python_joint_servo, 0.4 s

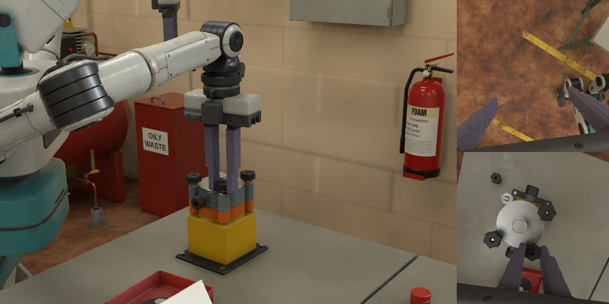R joints 119 35 -101 88 -67 97 -9, 481 -182 162, 0 0 -100, 87 -49 0, 26. L joints 2 136 10 86 136 -102 5, 351 445 296, 0 0 -100, 0 -100 0, 128. Torso joints 228. Camera 484 -1299 572, 1 95 -30, 100 -1 -2
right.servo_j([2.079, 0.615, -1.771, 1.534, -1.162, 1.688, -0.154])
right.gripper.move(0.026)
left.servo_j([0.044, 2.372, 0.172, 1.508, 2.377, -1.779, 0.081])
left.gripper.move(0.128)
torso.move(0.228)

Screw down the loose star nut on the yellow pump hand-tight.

right.servo_j([2.159, 0.599, -1.890, 1.538, -1.095, 1.621, 0.749])
right.gripper.move(0.000)
